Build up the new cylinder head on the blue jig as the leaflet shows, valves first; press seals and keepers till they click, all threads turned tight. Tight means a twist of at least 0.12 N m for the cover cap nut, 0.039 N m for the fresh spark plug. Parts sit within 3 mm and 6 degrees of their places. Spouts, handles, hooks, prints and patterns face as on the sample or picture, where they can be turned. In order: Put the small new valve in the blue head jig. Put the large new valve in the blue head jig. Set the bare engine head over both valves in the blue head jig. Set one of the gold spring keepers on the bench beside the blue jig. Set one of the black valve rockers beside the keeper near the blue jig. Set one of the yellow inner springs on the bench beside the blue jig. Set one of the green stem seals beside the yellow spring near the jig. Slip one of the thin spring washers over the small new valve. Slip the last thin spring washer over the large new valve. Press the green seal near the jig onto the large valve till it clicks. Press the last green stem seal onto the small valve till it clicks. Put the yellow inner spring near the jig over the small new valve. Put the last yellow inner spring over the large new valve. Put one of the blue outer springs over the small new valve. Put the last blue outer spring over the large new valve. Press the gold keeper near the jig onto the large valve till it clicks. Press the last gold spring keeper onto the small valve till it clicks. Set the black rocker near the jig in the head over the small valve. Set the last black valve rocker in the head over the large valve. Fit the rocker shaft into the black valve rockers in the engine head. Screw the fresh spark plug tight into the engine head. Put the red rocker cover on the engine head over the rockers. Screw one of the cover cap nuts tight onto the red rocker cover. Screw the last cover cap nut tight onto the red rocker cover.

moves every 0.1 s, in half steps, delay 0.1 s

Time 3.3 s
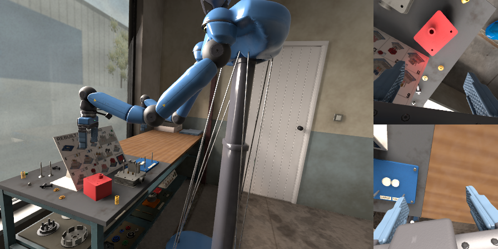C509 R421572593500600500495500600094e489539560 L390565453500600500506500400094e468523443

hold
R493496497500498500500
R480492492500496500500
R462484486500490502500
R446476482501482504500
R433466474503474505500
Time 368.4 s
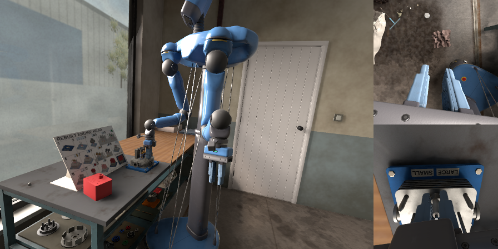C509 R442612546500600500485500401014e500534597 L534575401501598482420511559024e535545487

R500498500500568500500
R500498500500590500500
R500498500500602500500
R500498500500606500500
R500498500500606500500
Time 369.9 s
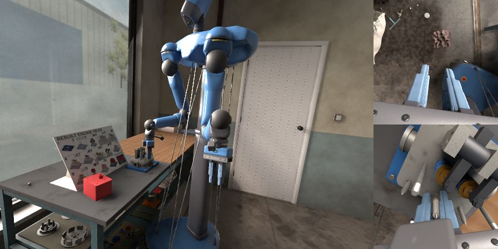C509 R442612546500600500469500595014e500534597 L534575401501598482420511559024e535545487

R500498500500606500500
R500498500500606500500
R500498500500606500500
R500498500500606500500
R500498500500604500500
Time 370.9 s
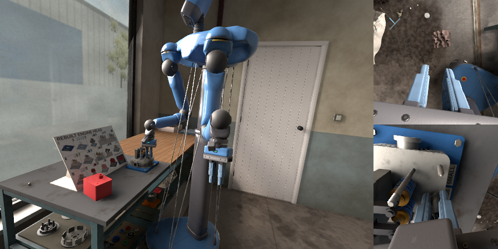C509 R442612546500600500599500490014e500534597 L534575401501598482420511559024e535545487

R500498500500572500500
R500498500500546500500
R500498500500520500500
hold
hold
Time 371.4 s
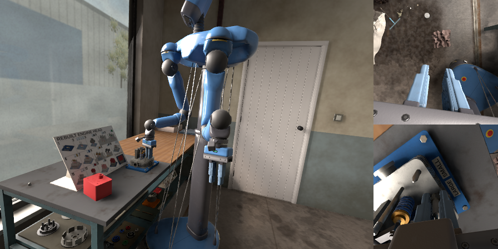C509 R442612546500600500578500437014e500534597 L534575401501598482420511559024e535545487

hold
hold
R500496500
hold
hold
R500496500500500500508
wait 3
R502500500500492500500
R500500500500476500500
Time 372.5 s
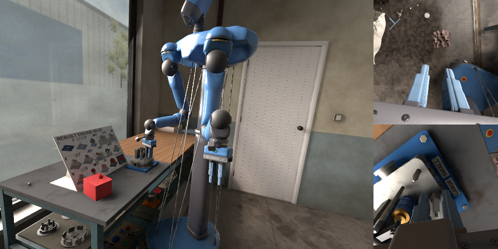C509 R442612546500600500578500437022e500534597 L534575401501598482420511559024e535545487

R500500500500460500500
R500500500500446500500
R500500500500428500500
R500500500500408500500
R500500500500396500500
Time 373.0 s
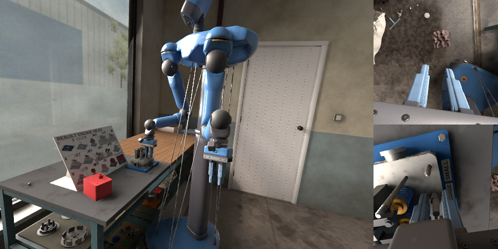C509 R442612546500600500597500476022e500534597 L534575401501598482420511559024e535545487

R500498500500392500500
R500498500500390500500
R500500502500390500500
R500500502500390500500
R500500500500390500500
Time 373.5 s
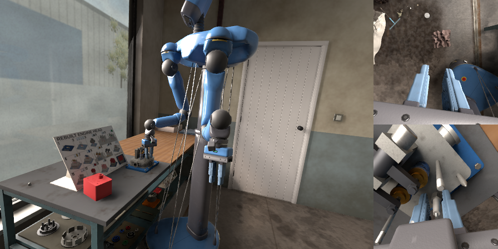C509 R442612546500600500572500570022e500534597 L534575401501598482420511559024e535545487

R500500500500390500500
R500500500500392500500
R500500500500392500500
R500498500500390500500
R500498500500390500500
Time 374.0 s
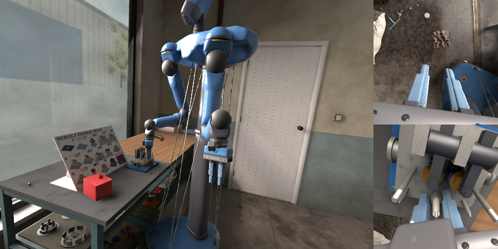C509 R442612546500600500477500597022e501534597 L534575401501598482420511559024e535545487

R500500500500392500500
R500500500500392500500
R500500500500390500500
R500500500500390500500
R500500500500390500500
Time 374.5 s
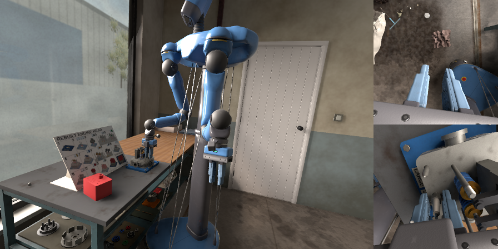C509 R442612546501600500405501530022e501534597 L534575401501598482420511559024e535545487

R500500500500390500500
R500500500500392500500
R500498500500392500500
R500498500500390500500
R500500500498400500500
